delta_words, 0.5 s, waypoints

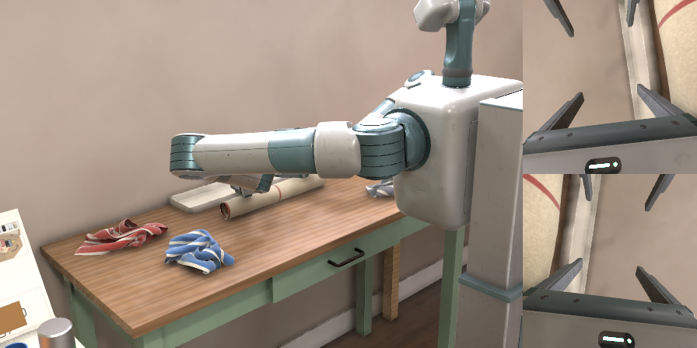R 5 647 1963, -83 15 53, -10 -99 12, 127. L -121 648 1861, -36 16 92, 10 99 -13, 128. Base. Camera 1622, -1 34 94, 100 4 0

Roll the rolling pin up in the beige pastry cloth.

R up 8 tipaway 0 open 1 L up 8 tipaway 0 open 1 B500500500
